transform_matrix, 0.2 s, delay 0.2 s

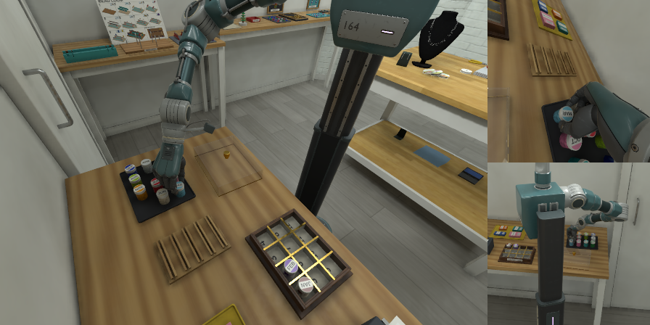R 458 -310 47, -1 0 -100, 92 40 -1, 18, tips 15 23 125, 15 69 126, 7 44 74, -10 40 66, -21 39 60. Base. Camera 735 96 586, -61 -38 -69, -56 83 4
matrix: -0.400 0.916 -0.011 0.458 0.916 0.400 -0.004 -0.310 0.001 -0.011 -1.000 0.047; gripper: 0.018; thumb: 0.015 0.023 0.125; index: 0.015 0.069 0.126; middle: 0.007 0.044 0.074; ring: -0.010 0.040 0.066; little: -0.021 0.039 0.060
base: 0.000 0.000 0.000

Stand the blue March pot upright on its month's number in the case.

matrix: -0.400 0.916 -0.010 0.458 0.917 0.400 -0.003 -0.308 0.001 -0.011 -1.000 0.059; gripper: 0.002; thumb: 0.015 0.032 0.123; index: 0.016 0.059 0.124; middle: 0.007 0.044 0.071; ring: -0.010 0.040 0.063; little: -0.021 0.039 0.058
